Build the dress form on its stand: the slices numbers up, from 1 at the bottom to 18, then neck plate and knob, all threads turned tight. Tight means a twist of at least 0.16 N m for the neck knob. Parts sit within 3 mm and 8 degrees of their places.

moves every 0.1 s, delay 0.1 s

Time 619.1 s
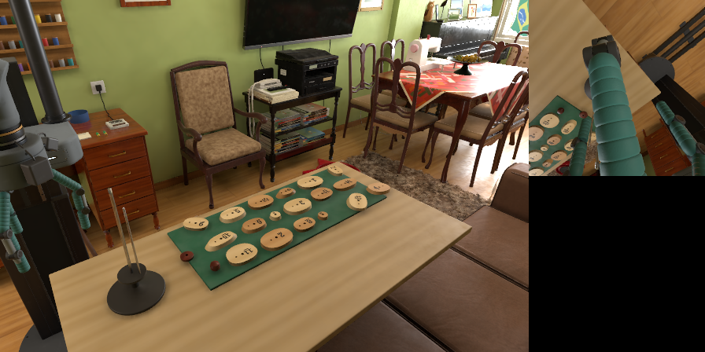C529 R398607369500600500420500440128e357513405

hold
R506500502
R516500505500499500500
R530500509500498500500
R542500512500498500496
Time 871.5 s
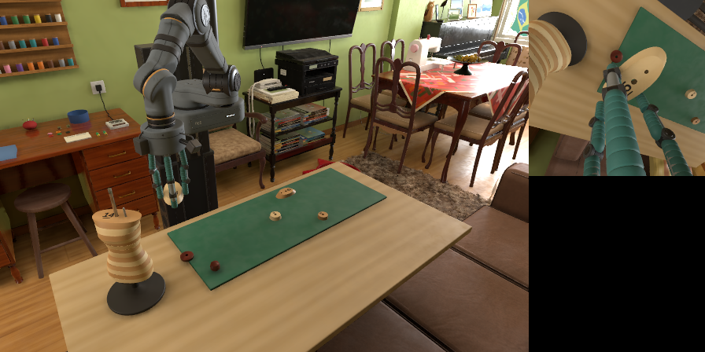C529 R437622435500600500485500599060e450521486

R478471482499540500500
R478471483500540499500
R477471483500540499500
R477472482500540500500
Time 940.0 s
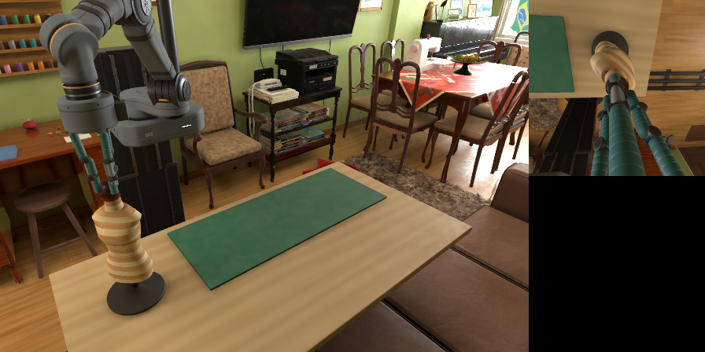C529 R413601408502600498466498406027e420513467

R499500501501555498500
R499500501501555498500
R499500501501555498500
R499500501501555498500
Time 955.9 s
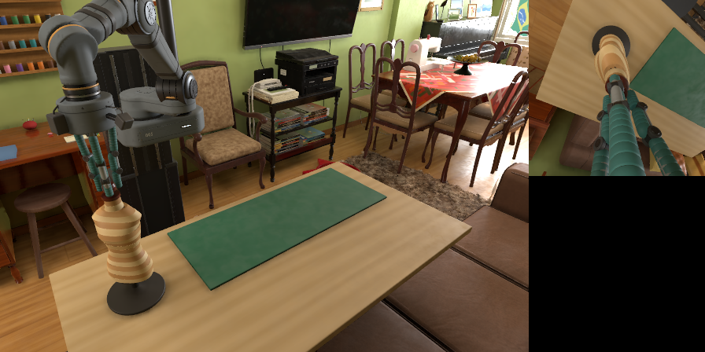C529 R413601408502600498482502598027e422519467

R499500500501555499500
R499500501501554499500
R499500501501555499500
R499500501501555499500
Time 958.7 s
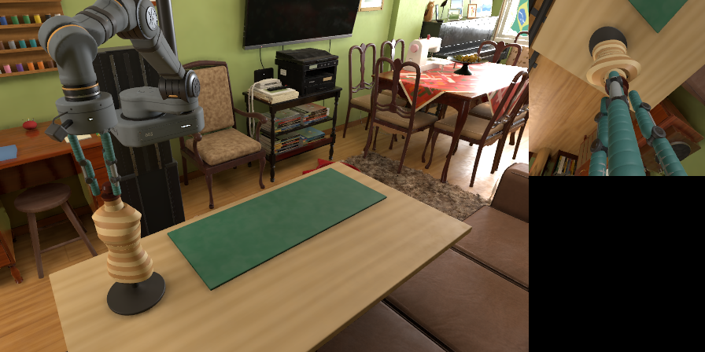C529 R413601408502600498575500566037e422520468

R501500500499447501500
R500500500499447501500
R499500500499448502500e501499502
R500500500499448501500
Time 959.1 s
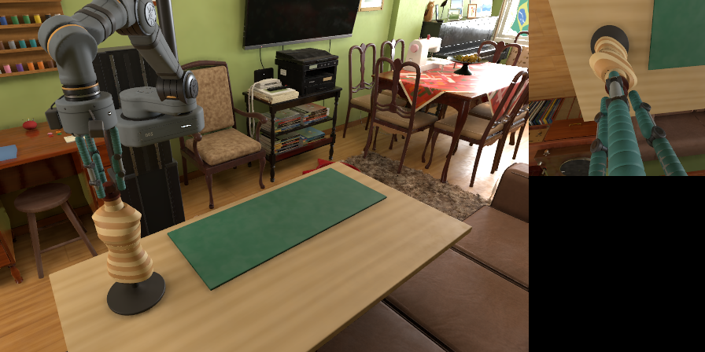C529 R413601408502600498505502600037e422519468

R501500501499447501500
R500500500499448501500
R500500500499448501500
R500500499499447501500
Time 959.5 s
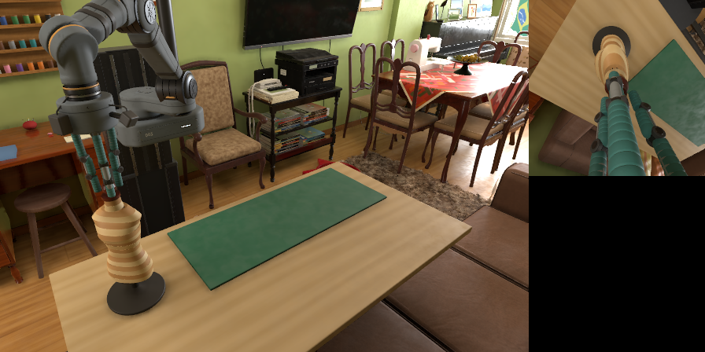C529 R413601408502600498432503573037e422517468

R500500500499448501500
R500500500499448501500
R500500500499450501500
R500500500500454501485
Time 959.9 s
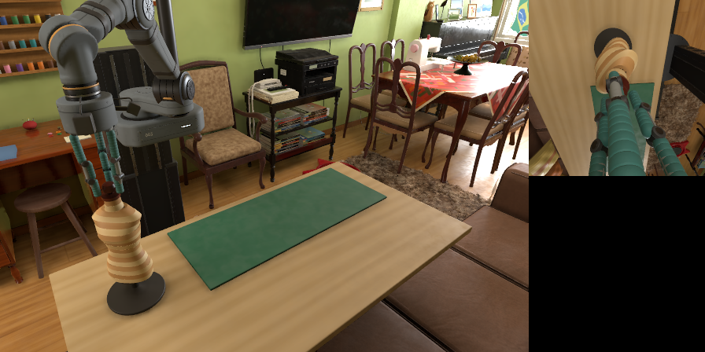C529 R413601408502600498400502503037e421515467

R500500500500463501500e500501499
R499500500499473501500
R500500501499486500500
R499499500500498500500
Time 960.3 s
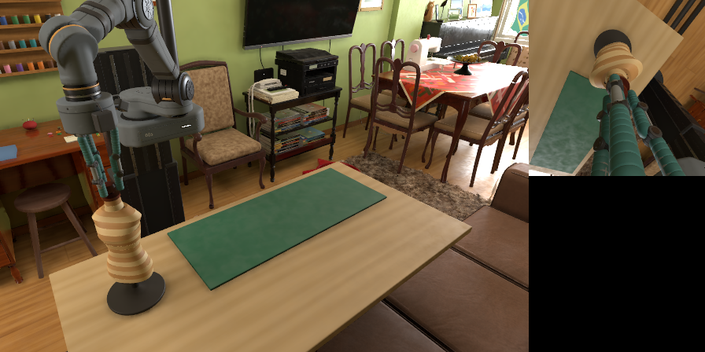C529 R413601408502600497408501462028e421515467

R499499500501510500500
R499499500501521500494
R499500500500533500500
R499500500500543499500
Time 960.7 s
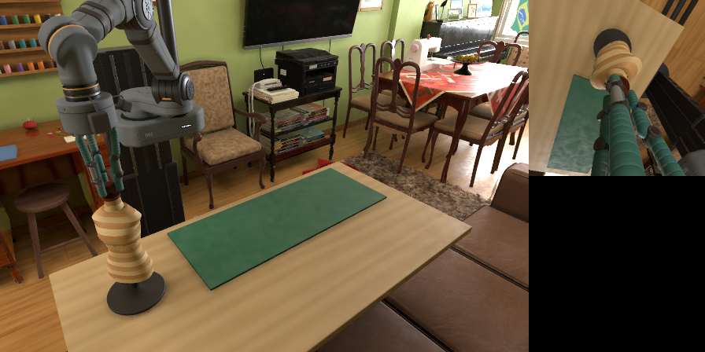C529 R413601408502600498400502491027e421516467

R499500500501549499500
R499500500501552499500
R499500500501553499500
R499500500501552498500
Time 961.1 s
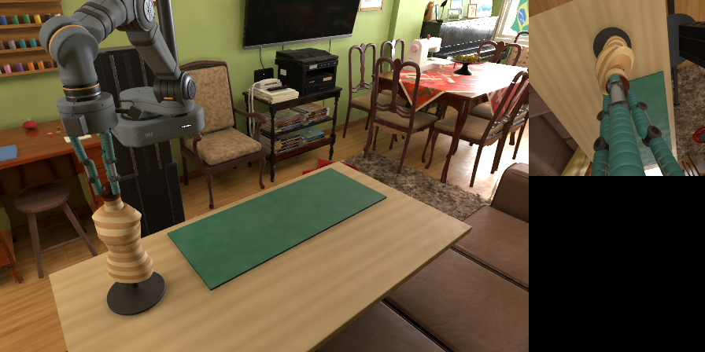C529 R413601408502600498422502563027e422517467

R499500500501552498500
R499500501501553499500e502506502
R499500501501553499500
R499500501501553499500
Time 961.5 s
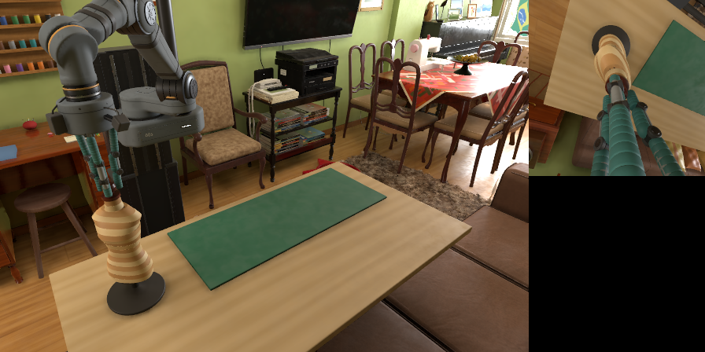C529 R413601408502600498491502600027e422519468

R499500501501553498500
R499500501501552498500
R499500501501551499500
R500500501501548499500
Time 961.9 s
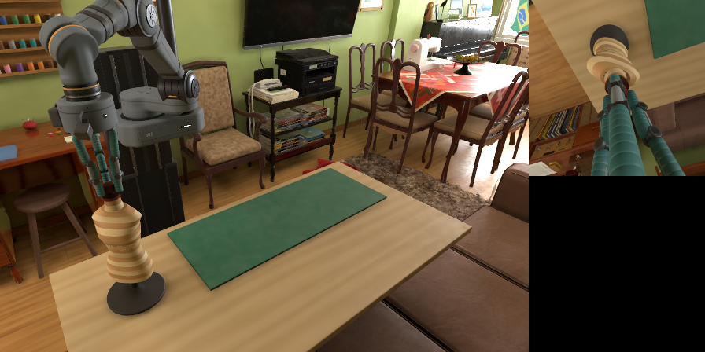C529 R413601408502600497564501577027e423520468

R499500501501539498500
R501500500501530498500
R501500500501517499500
hold
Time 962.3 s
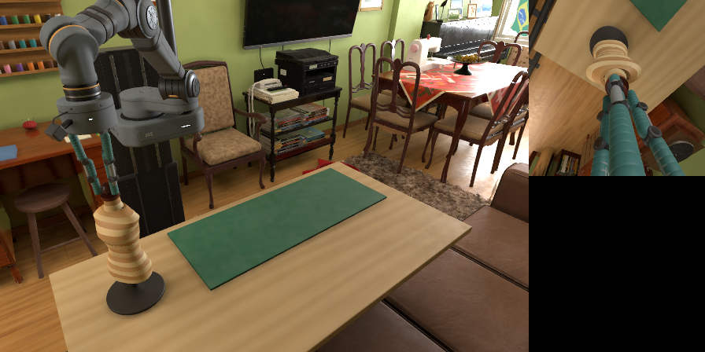C529 R413601408501600498589500545027e423521468

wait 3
R501500499
hold
hold
R501500499500501499514
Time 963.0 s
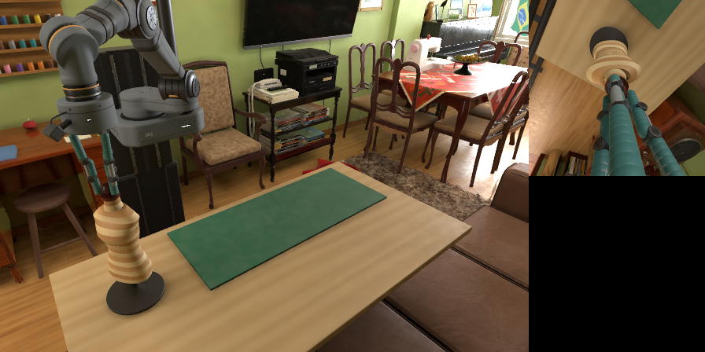C529 R413601408501600498590500543027e423521468

Re500505501
hold
hold
R500500500
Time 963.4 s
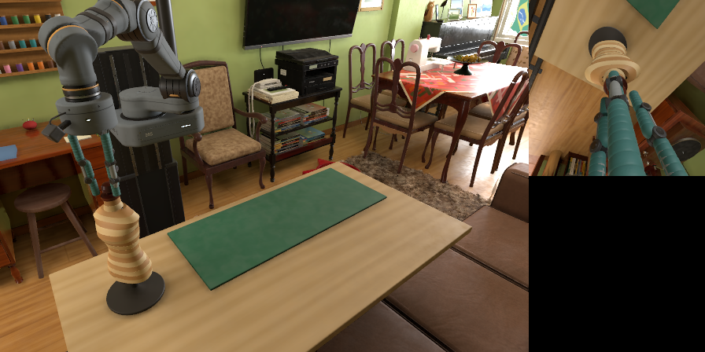C529 R413601408502600498591499542041e423522467

hold
R500495499500500500507
R500484500
R500474504500500500530
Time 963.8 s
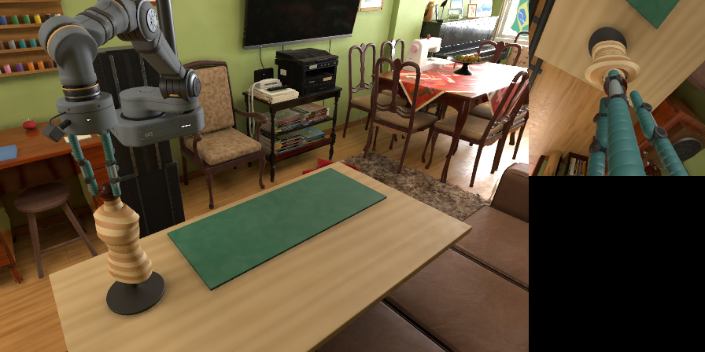C529 R413600408502600498591499542042e423521468

R498468509500500500500
R498465516500499500540
R497465524500500500540
R498469525500500500540
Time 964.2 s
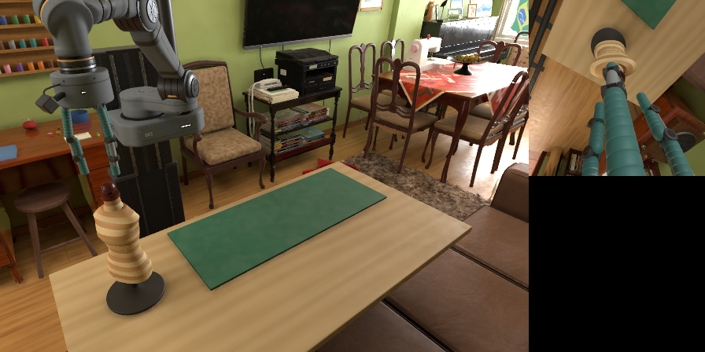C529 R412585413502600497590500543074e423514475

R499477520501500500540
R499487513502500500540
R499495505501500500532
hold
